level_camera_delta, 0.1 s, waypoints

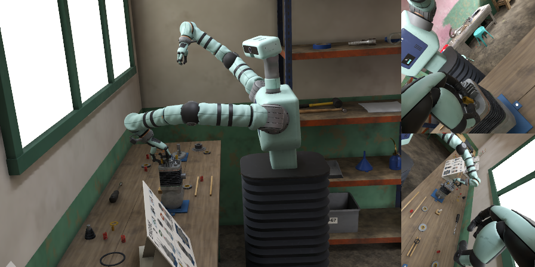R -117 336 2443, -9 100 3, -39 -1 -92, 12, tips 14 22 91, 14 57 92, 6 36 63. L -211 663 1859, 0 100 0, -100 0 4, 4, tips 15 -28 90, 15 -53 92, 5 -37 62. Base. Camera 886, -2 28 96, 100 7 0

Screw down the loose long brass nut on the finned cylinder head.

R500500500500500499501t499498500m500500499 L501499500499579501496t501490495i502512494m500500497 B500499500
